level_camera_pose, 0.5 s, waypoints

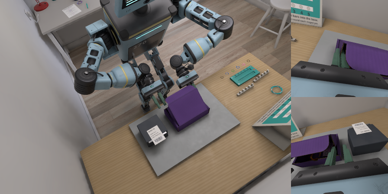R -61 858 517, 43 43 -80, -88 -2 -48, 22. L 128 876 571, 44 43 -79, -87 0 -49, 2. Base. Camera 975, -14 82 55, 99 17 0
R485715379543543420412498452022 L532719393544543421413500451002 B500500500

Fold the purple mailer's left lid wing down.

R490699365533571437412498452022 L532720393544544422413501451000
